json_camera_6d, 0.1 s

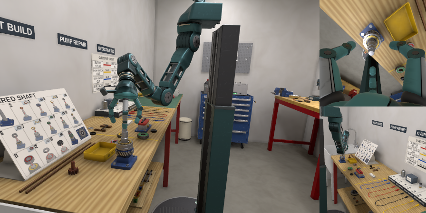R -137 59 753, -6 98 17, -16 -17 97, 89, tips 0 -54 152, 46 26 153, -45 26 152. Base. Camera 381, 4 -98 -19
{"arm": {"position": [-0.137, 0.059, 0.753], "rotation": [-0.986, -0.033, -0.163, -0.155, -0.173, 0.973], "gripper": 0.089, "thumb": [0.000, -0.054, 0.152], "index": [0.046, 0.026, 0.153], "middle": [-0.045, 0.026, 0.152]}, "base": [0.000, 0.000, 0.000]}

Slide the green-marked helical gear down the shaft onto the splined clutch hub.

{"arm": {"position": [-0.132, 0.025, 0.778], "rotation": [-0.980, -0.116, -0.163, -0.151, -0.103, 0.983], "gripper": 0.098, "thumb": [0.000, -0.057, 0.152], "index": [0.049, 0.029, 0.152], "middle": [-0.049, 0.029, 0.152]}, "base": [0.000, 0.000, 0.000]}
